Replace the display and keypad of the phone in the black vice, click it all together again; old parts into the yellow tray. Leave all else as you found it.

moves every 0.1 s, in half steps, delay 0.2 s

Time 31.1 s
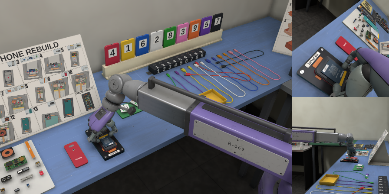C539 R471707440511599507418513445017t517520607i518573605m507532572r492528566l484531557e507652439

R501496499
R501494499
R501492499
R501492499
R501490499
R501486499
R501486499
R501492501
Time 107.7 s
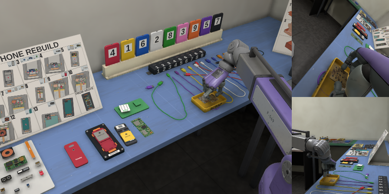C539 R581702497500600500417500444013t517524605i518570606m507533577r492529569l482530562e604650490

R497512506500502500500
R497522506
R497534503500502500500
R499536501
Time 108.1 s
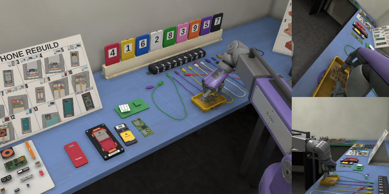C539 R580705498500600500416500445013t517524605i518570606m507533577r492529569l482530562e604653491

R500526500
R500514497t500501499i500498499r499500500
Rt499500500i500500499r500500499l500500499
Rt500499500i500501500r501500500l500500499
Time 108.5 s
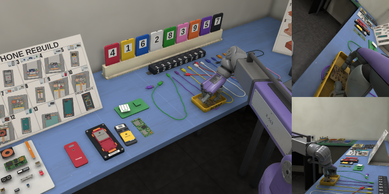C539 R580710498500600500416499445013t517524605i518570605m507533577r492529569l482530562e604658491

Rr501500500l501500500
Rt500498500i500502501l500500501
Ri500503501r499500500
R500500500t500497501i500505501
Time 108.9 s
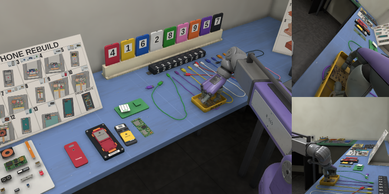C539 R580711498500600500416500445014t517523605i518571605m507533577r493530569l482530562e604658491

Rt500498501
hold
Ri499500500m500501504r500501503l500501502
Rt500501500m500502507r500500504l501500504
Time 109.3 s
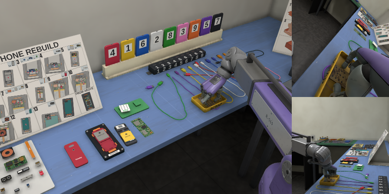C539 R580711498500600500416500445019t517520605i518576606m507533577r492529570l482530562e604658491

Ri499499499m499502507r499501506l501500505
Rm499502505l501500504
Rr500501503
Rm500501502r500501502l500501502
R499494499l500501502
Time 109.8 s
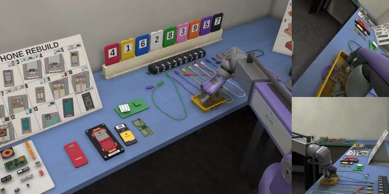C539 R580711498500600500416500445019t517521605i517575605m506536585r491531576l482531568e604658491

R499484499
R499472499l500501502
R499462499
R483460496t500499500i500501500
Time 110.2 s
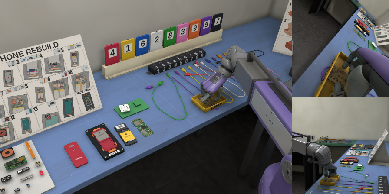C539 R580707498500600500416500445019t517521605i517575605m506536586r491531578l482532570e603655491

R461460493
R448468491500512500500
R454480491500532500500
R462490491500550500500
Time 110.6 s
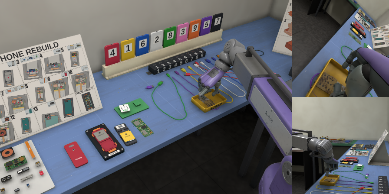C539 R573700497500600500415500448020t517521605i517576605m506536586r491532578l482532570e598649490

R464494493500560500500
R461494493501564501500
R457494491501566501500
R454496491501566501500
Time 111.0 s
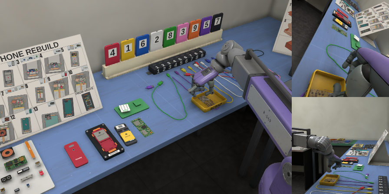C539 R565698496500600500401500485021t517520605i517576605m506536587r491532578l482532570e596647479

R451496491501566501500
R448498491501566501500
R444498489500566500500
R441498489500566500500
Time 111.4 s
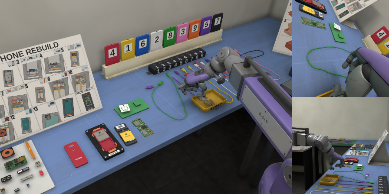C539 R554698494500600499407500538021t517520605i517576605m506536587r491532578l482532570e589647465

R441498489503566500500
R438500489503566500500
R438500489503566500500
R438500489501566501500
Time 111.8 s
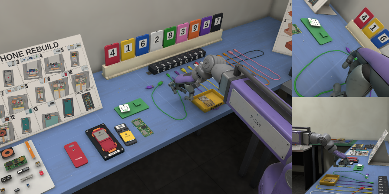C539 R543698492500600499431501572021t517520605i517576605m506536587r491532578l482532570e575646452

R438500489501566501500
R438500489501566499500
R438498489501566499500
R437498490500566500500
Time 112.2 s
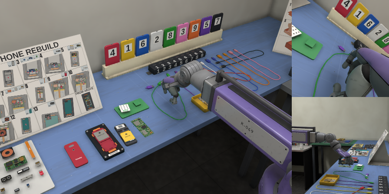C539 R530698490500600500471500596021t517520605i517576605m506536587r491532578l482532570e556647444

R440498490501566501500
R441500492500566500500
R442500490500566500500
R444500492500566500500
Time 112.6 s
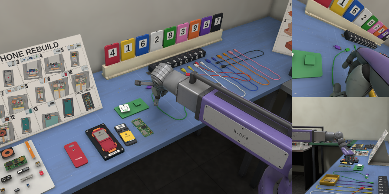C539 R517698488500600500518500598021t517520605i517576605m506536587r491532578l482532570e533647442

R447500492500566500500
R452502492500564500500
R455502492500564500500
R459502494499564499500
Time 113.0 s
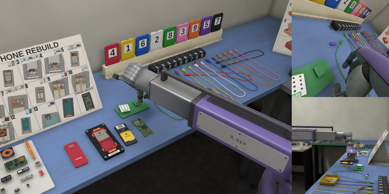C539 R506698486500600501561499579021t517520605i517576605m506536587r491532578l482532570e511647446

R459502494499566499500
R465504494500560500500
R471504494500548500500
R471506494499530501500
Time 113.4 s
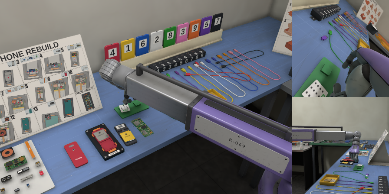C539 R497699485501600501590498544021t517520605i517576605m506536587r491532578l482532570e493648454

R459510494499514501500
R462516494
R473518495
R487514498
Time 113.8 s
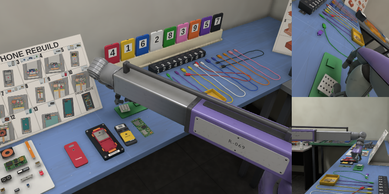C539 R490701484501600501595499531021t517520605i517576605m506536587r491532578l482532570e484650457

hold
hold
hold
hold
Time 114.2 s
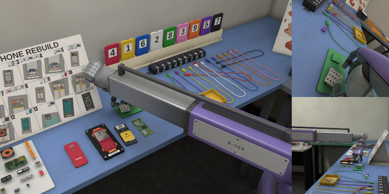C539 R488703484501600501595499531021t517520605i517576605m506536587r491532578l482532570e482652456

hold
R506496500
hold
R503498500
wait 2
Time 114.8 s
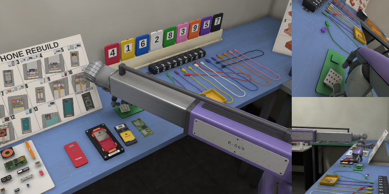C539 R488703484501600501595499531021t517520605i517576605m506536587r491532578l482532570e483652457

R500506500
R499514499
R499518499
R499518499
R500516500
